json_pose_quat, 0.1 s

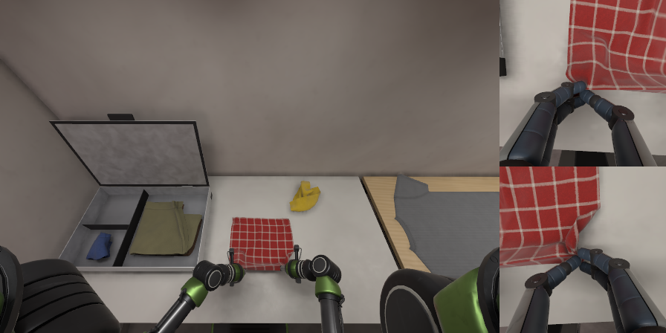R 262 -179 61, 20 0 -98, 0 -100 0, 0, tips 0 -11 145, 12 1 146, -12 1 146. L 249 65 65, 20 0 -98, 0 -100 0, 0, tips 0 4 145, 12 -4 147, -12 -1 146. Base. Head 0 52. Camera 105 1 979, 62 0 -79, 0 -100 0
{"right": {"position": [0.262, -0.179, 0.061], "rotation": [0.001, -0.995, -0.001, -0.099], "gripper": 0.000, "thumb": [0.000, -0.011, 0.145], "index": [0.012, 0.001, 0.146], "middle": [-0.012, 0.001, 0.146]}, "left": {"position": [0.249, 0.065, 0.065], "rotation": [0.001, 0.995, 0.000, 0.102], "gripper": 0.000, "thumb": [0.000, 0.004, 0.145], "index": [0.012, -0.004, 0.147], "middle": [-0.012, -0.001, 0.146]}, "base": [0.000, 0.000, 0.000], "head": [0.002, 0.906]}

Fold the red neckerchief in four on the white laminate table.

{"right": {"position": [0.272, -0.180, 0.063], "rotation": [0.001, -0.996, 0.003, -0.090], "thumb": [0.000, 0.001, 0.139], "index": [0.012, -0.007, 0.142], "middle": [-0.012, -0.007, 0.142]}, "left": {"position": [0.271, 0.067, 0.066], "rotation": [0.001, 0.995, -0.004, 0.096], "thumb": [0.000, -0.010, 0.138], "index": [0.012, 0.009, 0.141], "middle": [-0.012, 0.008, 0.141]}}
